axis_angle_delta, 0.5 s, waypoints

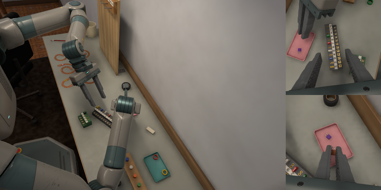R 609 -18 58, 22 52 -82, 91 -41 -1, 11. L 470 14 130, 28 -41 -87, -82 -57 0, 58. Camera 397 -590 862, 30 59 -75, 94 -33 12

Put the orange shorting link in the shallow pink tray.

right position: 1.6 1.1 -1.2; rotation: 0.07 -0.58 -0.81 1.0; gripper: 0.0
left position: 0.0 0.0 0.0
